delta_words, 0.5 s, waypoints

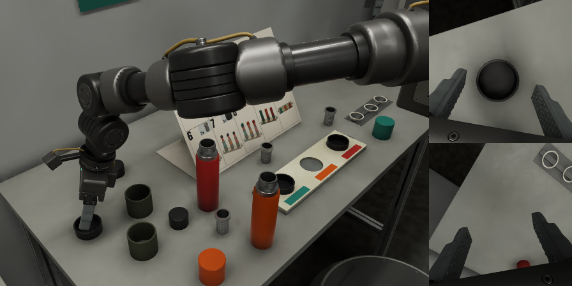R 513 415 1337, 0 100 0, 5 0 -100, 73. L -275 622 626, -32 95 -8, -23 0 97, 78. Base. Camera 687, 0 58 81, 100 0 0

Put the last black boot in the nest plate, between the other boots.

R right 0 L left 2 down 40 near 1 ccw 1 tipleft 1 B500500500
